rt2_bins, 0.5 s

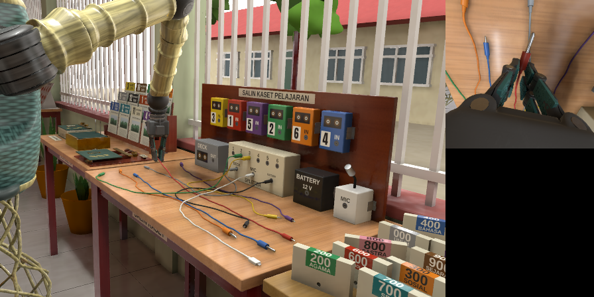R 747 112 83, 0 1 -100, 88 -47 0, 13. Base. Camera -325 -1123 425, 76 63 -18, 64 -76 3

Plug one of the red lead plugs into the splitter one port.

0 144 61 159 129 128 24 254 128 128 128
